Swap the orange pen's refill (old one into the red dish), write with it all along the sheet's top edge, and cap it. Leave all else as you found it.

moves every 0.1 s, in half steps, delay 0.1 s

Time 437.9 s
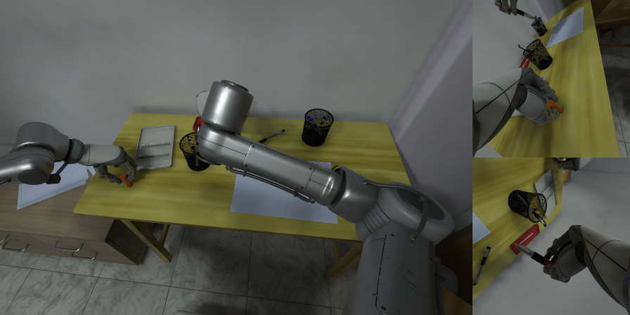C552 R490605378541548577409530530009t516536633i525561635m505562635r490570631e561596288 L407648351500600500410500456015t516467634i525437635m507434635r489457571e313588290

Li500501500
Lt501493498i500501499m499503499r500500499
Lt501489497i499502498m499505498r500500497
Lt501491498i499503499r500500497
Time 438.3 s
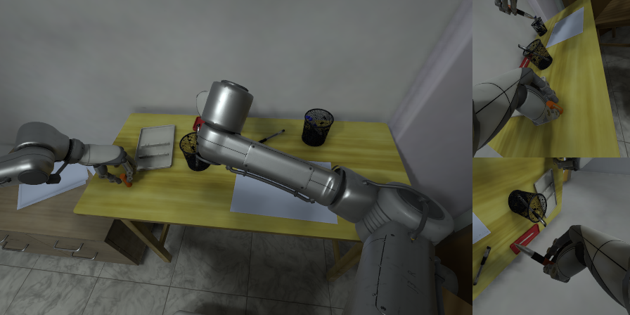C552 R490605378541548577409530530009t516536633i525561635m505562635r490570631e561596288 L407648351500600500410500456013t516466634i525439635m507434635r489457571e313588290

Lt500492498i499504499m500506498r500500497
L501496497t500490497i499506498m500507497r500500497
Lt500489497r500500497
Lt500488496m500507497r500500497
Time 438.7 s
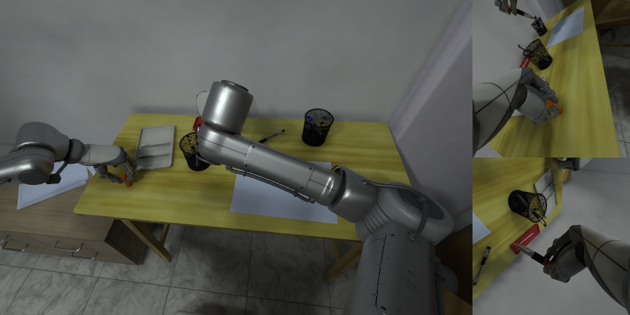C552 R490605378541548577409530530009t516536633i525561635m505562635r490570631e561596288 L407648351500600500410500456010t516463633i525440635m507435635r489457567e313588290

Lt500488496r500499497
Lt500488496r500499497
R502498499500502504500 L501492497t500488497r500499497
R502498499501504509500 L501484497t500489497r500499498
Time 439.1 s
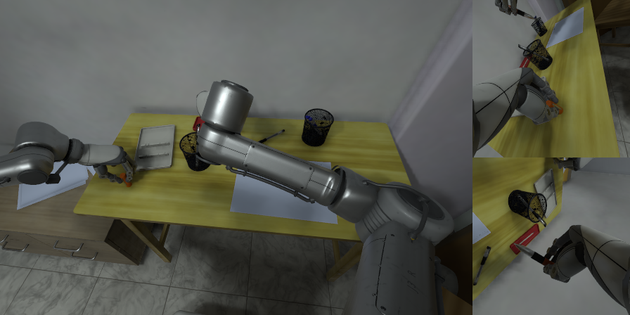C552 R490605378541548577409530530009t516536633i525561635m505562635r490570631e561596288 L407648351500600500410500456009t516463633i525441634m507435635r489456563e313587290

R503496498501508516500 L502470499t500488497r500499499
R503496498502510522500 L502456499t500488496r500498499
R503496498502514529500 L502444499t500488496
R503496498503514534500 L503440498498500501500t499488496
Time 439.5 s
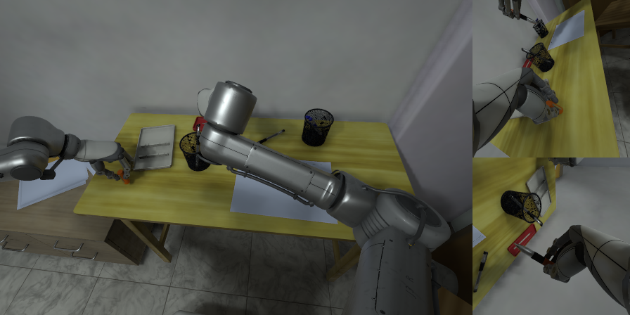C552 R490605378539552576408519535009t516536633i525561635m505562635r490570631e561599286 L407643351500600500410500456009t516463634i525441634m507435635r489454561e312584291

R503496498503514534500 L505444504494494499500t499488496
R505494497503516534500 L512450507492490495500t499488496
R505496497503516534500 L516460511487482491500t499488496
R503496498504516536500 L519466514484476489500t499488496
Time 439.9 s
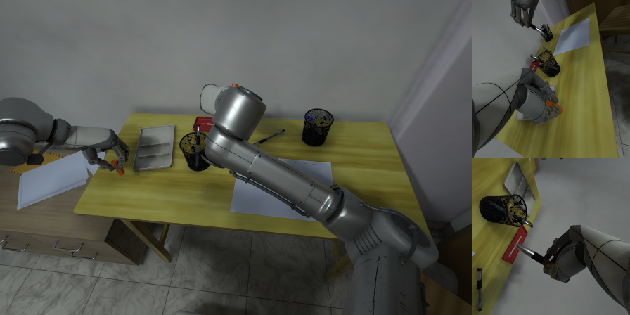C552 R491605378533561572411495545009t516536633i525561635m505562635r490570631e559608282 L408631352502600497412500453009t516463634i525441634m507435635r489453560e312578293

R504496500504516536500 L522472516482474488500t499488496
R503498498503516534500 L525474517481472486500t499488496
R503498498503514534500 L524474518480472487500t499488496
R505496497503516534500 L522474516480472487500t499488496i499504499
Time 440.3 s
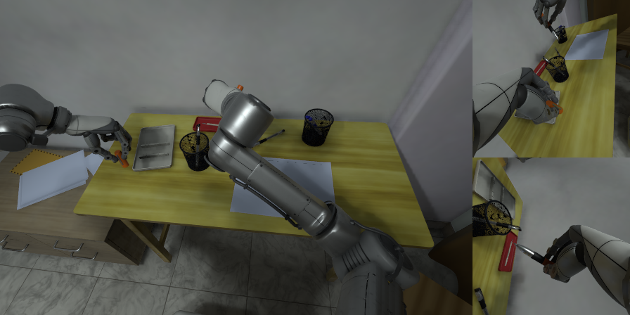C552 R491605378524567570421472555009t516536633i525561635m505562635r490570631e554617276 L413625355512598485422500437009t516463634i525441634m507435635r489453560e314579296

R505496497503516534500 L524474518481472486500t499488496
R503496498503516534500 L524474518481472486500t498489497
R504498500503516534500 L524474515482472488500t498489496m500508497
R503498498504516533500 L524474515482470488500t498488496
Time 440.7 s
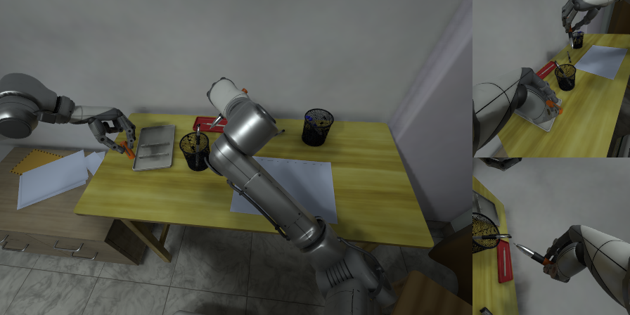C552 R491605378514572568438453562009t516536633i525561635m505562635r490570631e546626271 L418619359527593475437497422009t516463634i525440635m507435635r489453560e318580299

R505498497504516533500 L522474516481470486500t498487496i499505498
R505496497503516534500 L524474515480472487500t499485495i499506498m499509496
R505498497503514534500 L524476515480472487500t499484495m499510496
R505498497503514534500 L524476515482472488500t499484495
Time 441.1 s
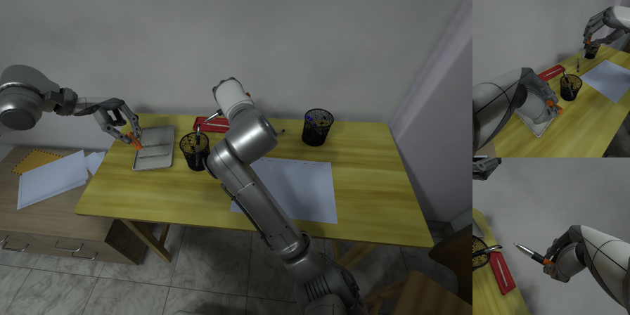C552 R492604378504573569459438567009t516536633i525561635m505562635r490570631e536634266 L424614362541585469454490412009t516463634i525441635m507435635r489453560e321582302

R505498497503516534500e445526481 L523476514482472488500t499483494i499506497m499510495
R503498498503516534500e466518484 L523474514481472486500t498484494
R503500498503516534500e486510485 L523474514481472486500t498484494
R505498497504516536500e494508487 L524476515480472487500t498484494
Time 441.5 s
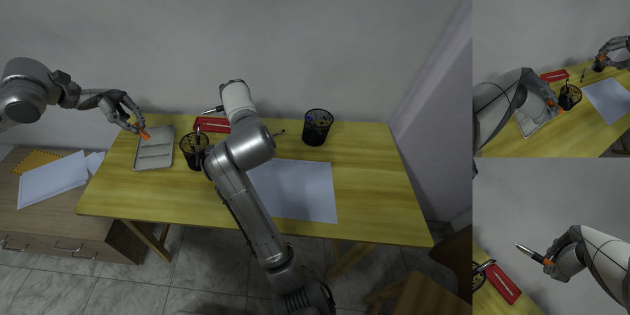C552 R492604378493571570484430569009t516536633i525561635m505562635r490570631e527640262 L429609366556576467472480406007t516462633i525442634m506435635r489453560e324584305

R505498497504516536500e495506489 L524476515480472487500t498485495i499504499
R505500497503516534500e493506493 L525476513480472487500t498485495m500511495
R502498496501514531500e491506494 L524474511482470488500t498485494
R502498496503512527500e490504495 L525474513482470488500t497485494i499505498
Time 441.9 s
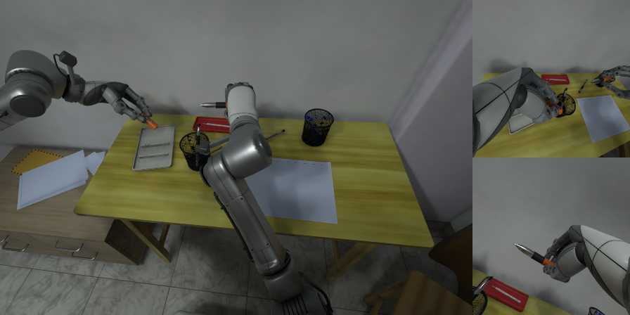C552 R492604378483566573511428568009t516536633i525561635m505562635r490570631e525642259 L435603370570564470489467406007t517462633i525442634m506435635r489453560e328586307

R503498498503508519500e495502496 L525476513480472487500t497485495
R503500498500504512500 L525476513480472487500t497485495
Re501500502 L525476513481472486500t497485495
L525476513482472488500t497484494
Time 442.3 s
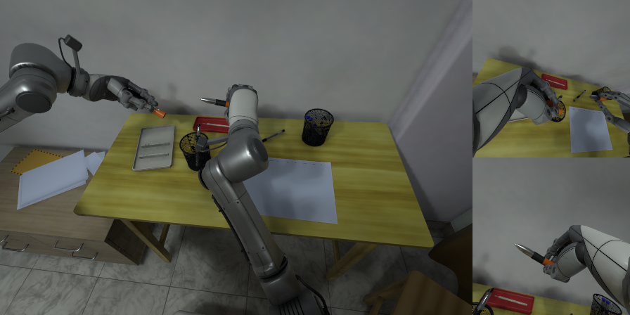C552 R492604378478563575526430567009t516536633i525561635m505562635r490570631e524642258 L440598373582553477506454412007t517462633i525442634m506435635r489453560e332588310

R501496497 L525476510480472487500t497484494
L525476510480472487500t497484495
L528478510482474488500t497485495
L530480509486476490500t497485495
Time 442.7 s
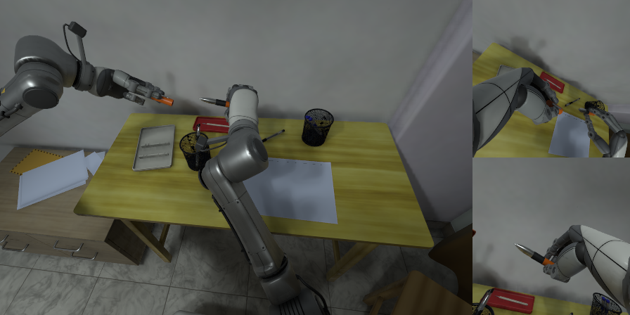C552 R492604378478563574526430567009t516536633i525561635m505562635r490570631e524642258 L446593377590542488518440422007t517462633i525442634m506435635r489453560e338590313

L532490506488482493500t497484495i499504499
L534498502492488495500t496484495
L533504500496494498500t496484494
L532506498499498498500t496485494
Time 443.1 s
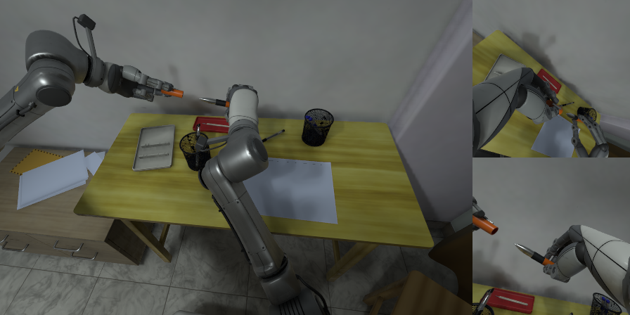C552 R492604378478563574526430567009t516536633i525561635m505562635r490570631e524642258 L452591379593536498524432431007t517462634i525442635m506435635r489453560e344592317

L524506497t496485494
L514504496t496485495
L505502497t496485495
Lt496485495
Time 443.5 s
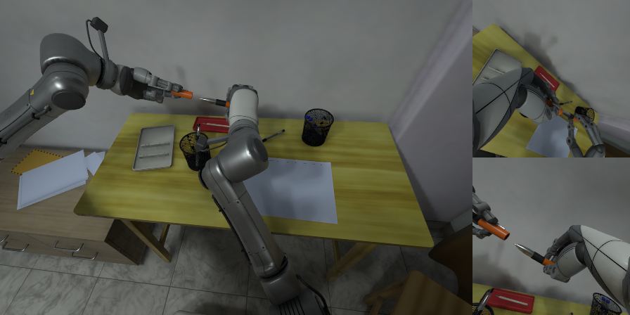C552 R492604378478563574526430567009t516536633i525561635m505562635r490570631e524642258 L458592379594535498525431431007t517462633i525442635m506435635r489453560e348594318

L502498499t496484494i499505498m500512495
Lt496484494
Lt496484494
L502500496t496484494
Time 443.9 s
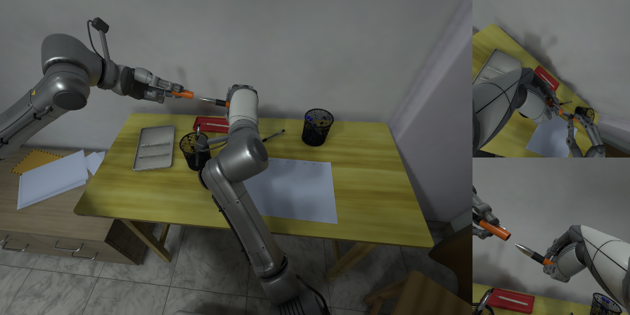C552 R492604378478563574526430567009t516536633i525561635m505562635r490570631e524642258 L458592379594535498525431431007t517462633i526442634m507435635r489453560e349594318

L504502495501498497500t496484494
L507506496500498496500t495484494
L509508496500498496500t495484494e505510497
L514510496501496494500t495484494e508512497
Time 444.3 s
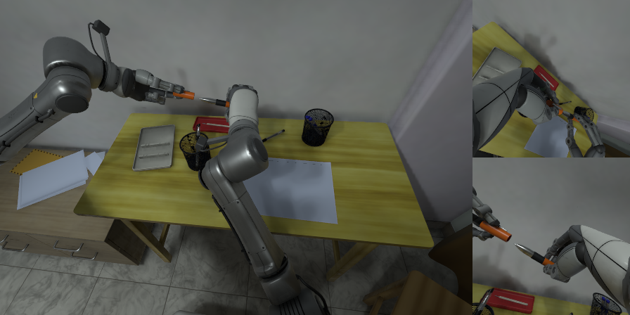C552 R492604378478563574526430567009t516536633i525561635m505562635r490570631e524642258 L459593379594534499524431432007t517462633i526442634m507435635r489453560e349596318

L515508497t495484495
L515508497501498497500t495484495
L515504497t495484494
L517504496t495483494
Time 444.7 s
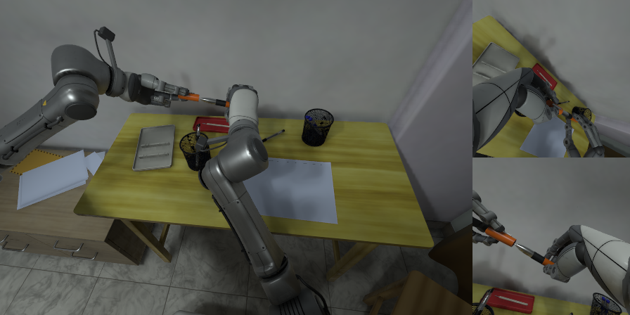C552 R492604378478563574526430567009t516536633i525561635m505562635r490570631e524642258 L461595379595531501523431432008t516463633i526442634m507435635r489453560e351598317

L515502497t495483494
L513502499t495484494
L512500500t495484494
L511500498t495484494
